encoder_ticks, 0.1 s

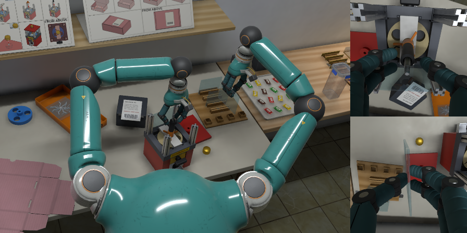R joints 138 72 -79 83 115 -107 -75, 535 -228 293, -3 6 -100, -52 85 7, 0, tips 0 -8 145, 12 7 146, -12 7 147. L joints 139 44 -76 97 113 -95 26, 440 -15 228, 0 0 -100, -51 86 0, 31, tips 0 24 145, 12 -23 146, -12 -23 147. Torso joints 348. Base. Camera -631 142 1318, 70 -11 -70, -3 -99 12
3622,2863,1147,2989,3357,833,1191,0,0,-8,145,12,7,146,-12,7,147,3629,2546,1187,3150,3338,967,2344,31,0,24,145,12,-23,146,-12,-23,147,348,0,0,2048

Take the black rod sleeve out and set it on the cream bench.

3622,2863,1147,2989,3357,833,1191,0,0,7,137,12,-4,141,-12,-6,140,3606,2548,1180,3174,3316,989,2354,31,0,25,145,12,-23,146,-12,-24,147,348,0,0,2048
